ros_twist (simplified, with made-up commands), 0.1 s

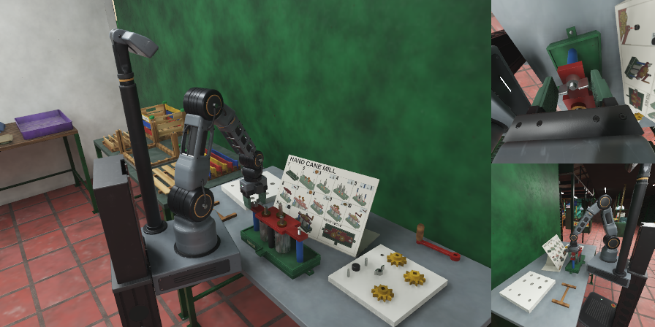R 333 164 166, 1 0 -100, 98 19 1, 56. Base. Camera -99 -1101 918, 28 87 -40, 94 -33 -7

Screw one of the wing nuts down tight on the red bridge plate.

twist: {linear: {x: 0.000, y: 0.000, z: 0.000}, angular: {x: 0.00, y: 0.00, z: 2.10}}
gripper: {position: 0.056}
cmd_vel: {linear: {x: 0.000, y: 0.000}, angular: {z: 0.00}}
